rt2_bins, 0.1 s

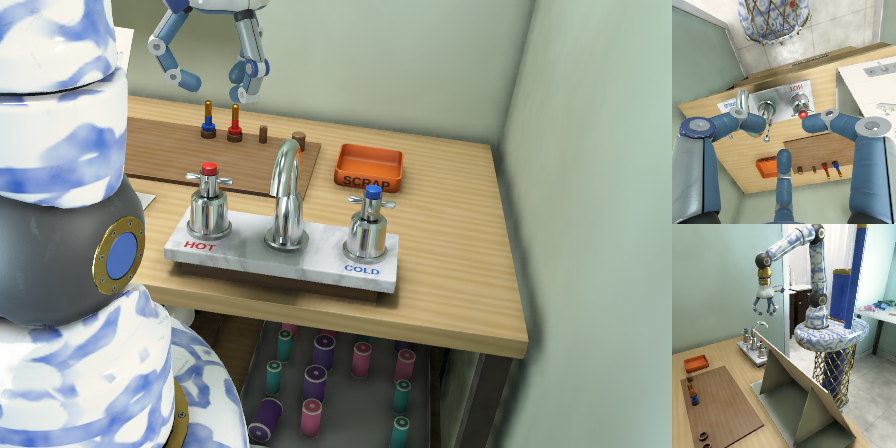R 405 -19 1109, 0 0 -100, 71 70 0, 44, tips 0 -30 132, 26 15 132, -26 15 132. Base. Camera -263 -186 1372, 85 4 -52, 11 -99 10

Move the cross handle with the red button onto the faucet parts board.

0 128 128 128 128 128 128 176 128 128 128 128 128 128 128 128 128 133 129 128
